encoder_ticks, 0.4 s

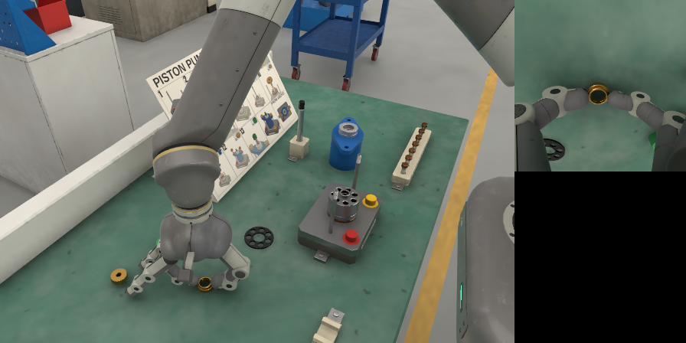R joints 20 47 29 116 -55 34 18, 533 38 10, 0 0 -100, 96 28 0, 21, tips 0 -26 158, 30 120 161, 0 19 160, -30 117 164. Torso joints 841. Base. Camera 270 418 609, 30 -73 -61, -93 -37 -1
2280,2581,2378,3365,1424,2433,2251,21,0,-26,158,30,120,161,0,19,160,-30,117,164,841,0,0,2048

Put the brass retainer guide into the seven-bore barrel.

2377,2465,2444,3430,1493,2483,2169,7,0,-19,155,30,110,168,0,10,156,-30,114,166,841,0,0,2048
